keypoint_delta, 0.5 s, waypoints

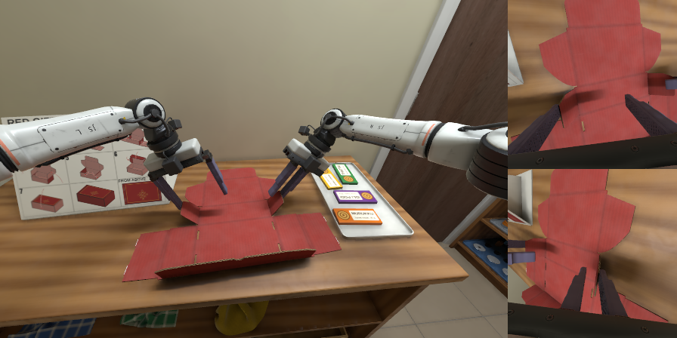R 71 395 433, -56 82 -15, 81 58 12, 25. L -151 376 400, 29 95 4, 95 -30 13, 128. Base. Camera 451, 0 57 82, 100 0 0

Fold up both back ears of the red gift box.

R501529513494484475472478471 L551500508503496500505501500 B500500500
